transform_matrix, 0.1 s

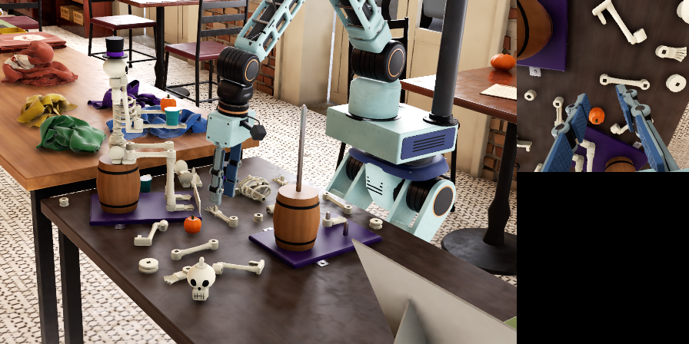R 564 97 143, 4 -10 -99, 92 40 0, 42. Base. Camera 1371 1296 741, -56 -75 -36, -81 59 4
matrix: -0.394 0.918 0.037 0.564 0.913 0.396 -0.097 0.097 -0.104 -0.004 -0.995 0.143; gripper: 0.042
base: 0.000 0.000 0.000

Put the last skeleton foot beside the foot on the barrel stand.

matrix: -0.646 0.759 0.082 0.593 0.753 0.651 -0.094 0.112 -0.125 0.001 -0.992 0.135
